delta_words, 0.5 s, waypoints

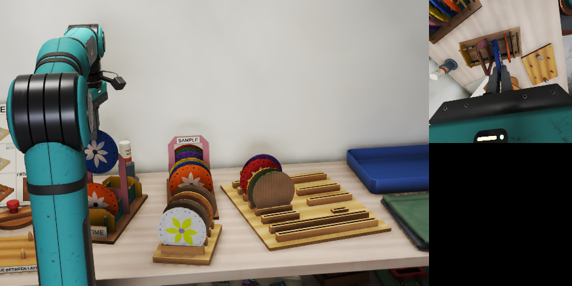R -308 472 1497, 0 100 0, -20 0 -98, 5. Camera 716, -1 32 95, 100 3 0

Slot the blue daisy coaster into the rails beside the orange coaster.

R down 60 near 1 close 5
